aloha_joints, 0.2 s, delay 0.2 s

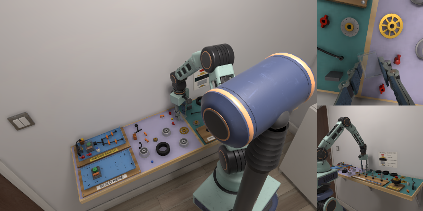R joints 34 35 15 104 -13 42 -17, 482 -182 30, 0 0 -100, -9 100 0, 41. Torso joints 356. Base. Camera -161 460 1005, 57 -43 -70, -68 -72 -11
[0.587, 0.613, 0.263, 1.820, -0.222, 0.739, -0.296, 0.29, 0.356, 0.000, 0.000, 0.000]

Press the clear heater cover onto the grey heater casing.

[0.599, 0.522, 0.286, 1.796, -0.186, 0.852, -0.317, 0.21, 0.356, 0.000, 0.000, 0.000]
